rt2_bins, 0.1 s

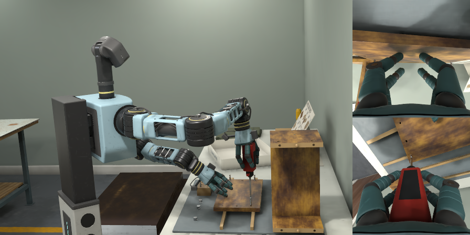R 466 -367 213, 9 -15 -98, 85 53 0, 35, tips 19 -26 129, 19 25 129, -19 25 130, -19 -24 130. L 460 -209 66, 66 -42 -62, 54 84 0, 30, tips 19 23 131, 19 -23 131, -19 -22 131, -19 22 131. Base. Camera -614 -1853 770, 45 87 -20, 88 -47 -6

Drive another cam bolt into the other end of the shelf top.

0 128 127 128 128 128 128 210 128 128 128 128 128 128 128 128 128 128 128 128 128 128 128 128 128 128 219 128 128 128 128 128 128 128 128 128 128 128 128 128 128 128
